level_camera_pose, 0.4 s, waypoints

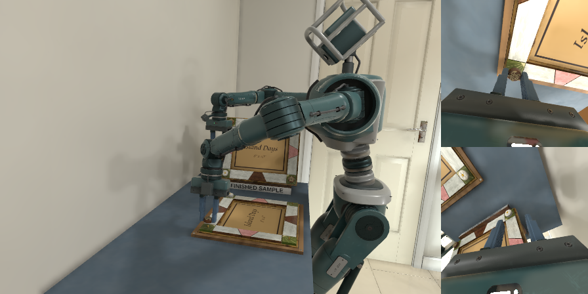R -2 244 1343, 0 100 0, -85 0 53, 44. L -24 380 880, -4 99 -12, 97 0 -26, 27. Base. Camera 430, 1 18 98, 100 -4 0
R500561586500600500415500553044 L494595470496599488597500474027 B500500500

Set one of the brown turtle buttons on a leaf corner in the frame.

L494597470496599488597500474018
